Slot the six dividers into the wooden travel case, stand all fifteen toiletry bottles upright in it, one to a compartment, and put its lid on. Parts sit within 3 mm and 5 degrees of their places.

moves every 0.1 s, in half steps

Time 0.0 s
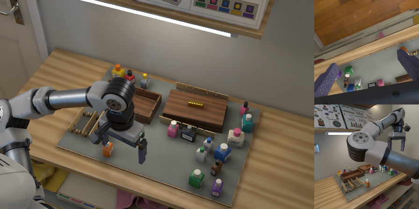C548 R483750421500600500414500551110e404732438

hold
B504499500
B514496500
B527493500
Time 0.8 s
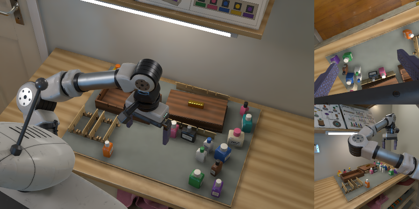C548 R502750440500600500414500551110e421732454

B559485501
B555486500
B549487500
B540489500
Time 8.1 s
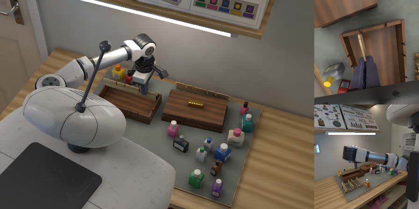C548 R495806530500600499463499407002e426744472

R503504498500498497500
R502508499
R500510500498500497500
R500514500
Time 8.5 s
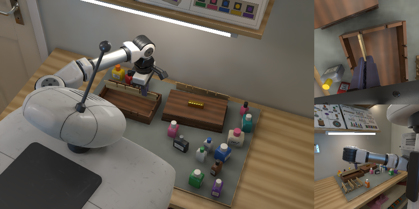C548 R495808530502600498464499407002e425745472

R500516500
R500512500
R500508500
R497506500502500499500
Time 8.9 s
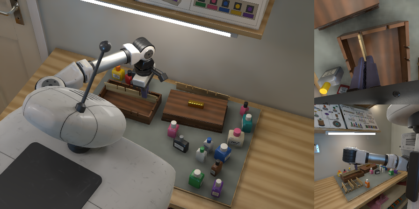C548 R495810530503600498464499407002e425746473

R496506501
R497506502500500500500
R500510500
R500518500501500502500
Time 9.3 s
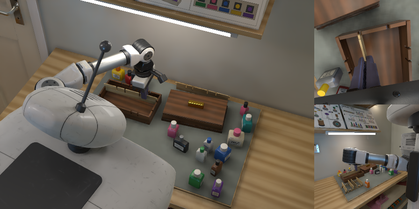C548 R495812530503600499464500407002e424747473

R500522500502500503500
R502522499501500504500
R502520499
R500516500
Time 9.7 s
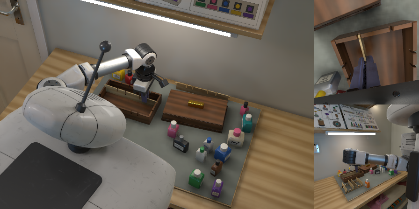C548 R495817530500600499464499407003e425748473

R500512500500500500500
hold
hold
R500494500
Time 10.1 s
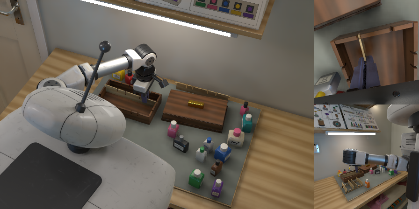C548 R495817530500600499463500407002e425749474

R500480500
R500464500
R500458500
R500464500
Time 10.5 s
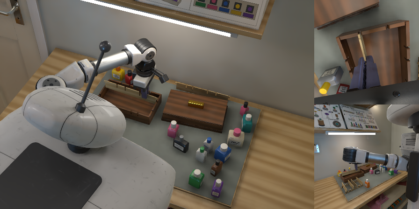C548 R495809530500600500464500407002e425746473

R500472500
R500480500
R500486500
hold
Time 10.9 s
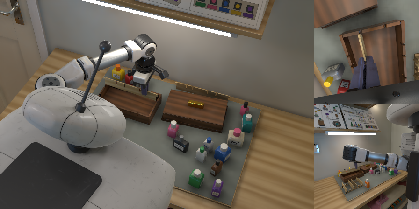C548 R495806530500600499464499407002e426743472

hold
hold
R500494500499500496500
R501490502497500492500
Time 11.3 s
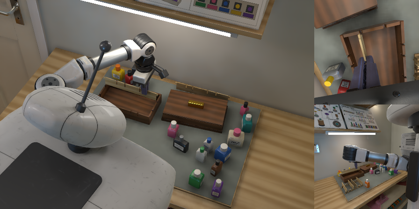C548 R495805530502600499463500407002e425743472

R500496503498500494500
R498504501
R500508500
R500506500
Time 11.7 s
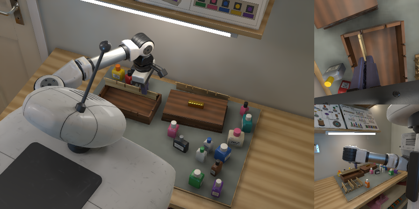C548 R495805530504600498463500407002e425744472

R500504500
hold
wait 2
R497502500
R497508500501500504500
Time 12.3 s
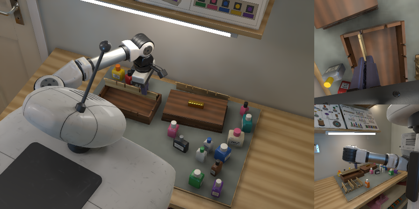C548 R495806530504600498463500407002e424745472

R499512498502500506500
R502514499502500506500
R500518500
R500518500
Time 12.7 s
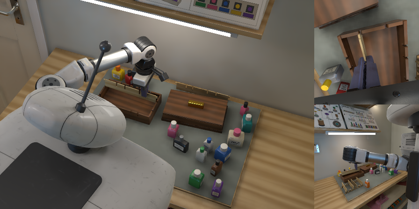C548 R495808530500600499464499407002e425745473

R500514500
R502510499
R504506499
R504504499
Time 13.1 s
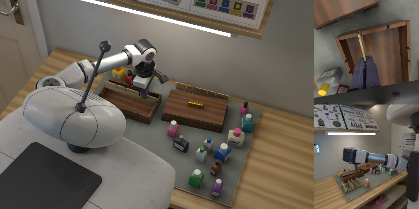C548 R495811530500600499463499407002e425746473

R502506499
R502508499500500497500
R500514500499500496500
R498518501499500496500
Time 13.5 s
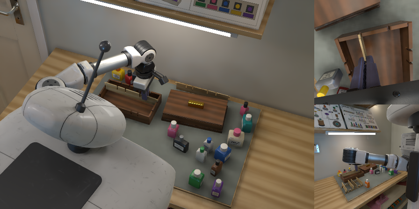C548 R495813530501600500464500407002e425747473

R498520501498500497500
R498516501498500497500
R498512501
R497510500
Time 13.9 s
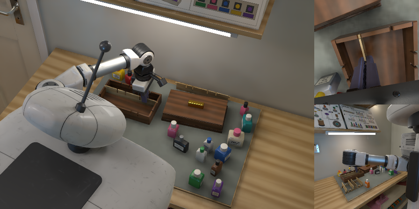C548 R495817530504600498463499407002e424750473

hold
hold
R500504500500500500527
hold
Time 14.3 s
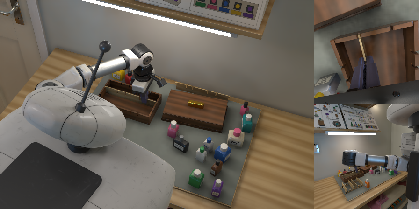C548 R495817530505600498463500407002e424750473

hold
hold
hold
hold
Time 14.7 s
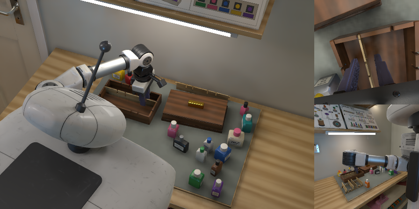C548 R495818530504600498463500407029e424751473

R500490500
R500474500
R508462504
R523460510503500500500
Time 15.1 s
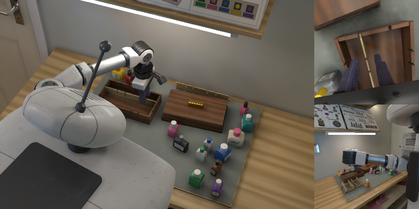C548 R496813530504600498463500407029e424748473

R549470520507500499500
R574482533512498499500
R593492541513498497500
R601498545515498496500
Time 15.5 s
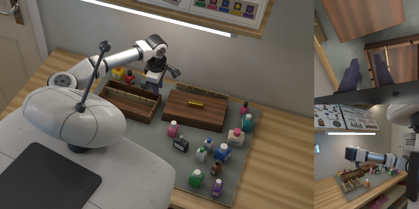C548 R510808537505600505464507407029e435746479

R601500545515498496500
R599498542516496498500
R587502536513496497500
R566510529512498499500
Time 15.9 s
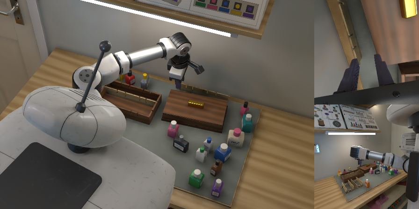C548 R531808546506599515467517407029e453747485

R542518521509500498500
R521522511
R507518505
hold
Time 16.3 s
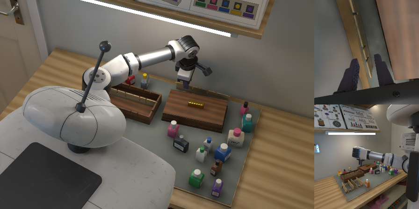C548 R537812549507598519467520408029e458749487

R500502500
hold
hold
R499510498
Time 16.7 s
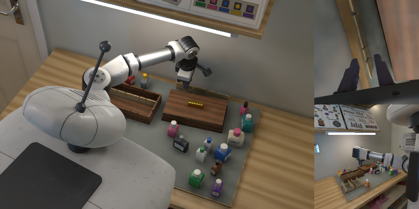C548 R537813549507598519467521408029e458750487

R499518498
R500526500
R501526502
R500522500
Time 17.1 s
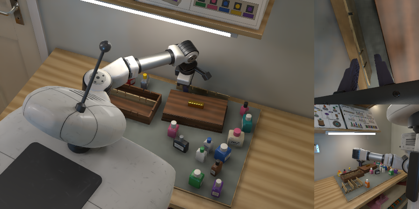C548 R537817549507598519467521408029e458752487

R500514500
hold
hold
hold
R500500500501498502471
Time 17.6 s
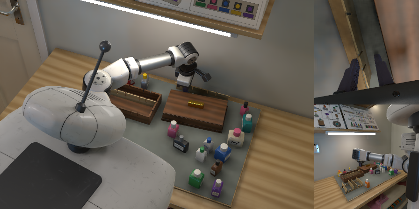C548 R537819549507598519467521408029e458753487

hold
R500500500500500500500
hold
hold
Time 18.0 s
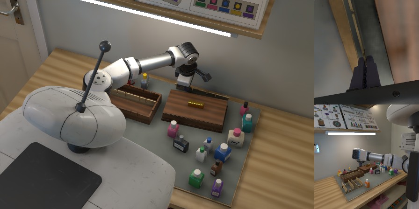C548 R537819549507598520467521408003e458753487

hold
R499490498
R498474497500498500500
R491452489500488500500
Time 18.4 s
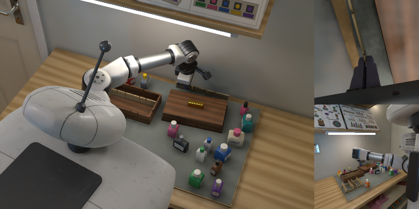C548 R537817549507598520468521408002e458751487

R480432478497476500500
R467432465497460500500
R456454451496444501500
R445476436494432499500
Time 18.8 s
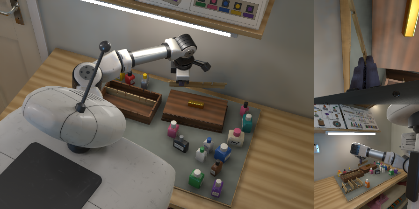C548 R529803539500598519502519402002e452742484

R437486430494422499500
R436488428493416498500
R438490434493414498500
R444492448493414498500e456502483
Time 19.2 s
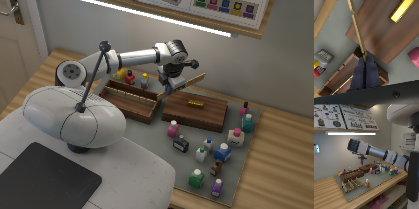C548 R515801525492599512560515421002e441734478

R452492464493414495500e463512488
R458492479495414494500e472500487
R462490487496414495500
R465490492496414495500
